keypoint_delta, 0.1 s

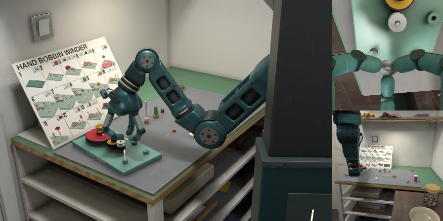R -124 574 1097, 1 100 0, 95 -1 30, 18, tips 0 -17 136, 15 9 136, -15 9 136. Base. Camera 664, -1 40 91, 100 2 0

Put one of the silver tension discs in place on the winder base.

R494509474513500502483501497t500503499i496498498m503498498 B500500500
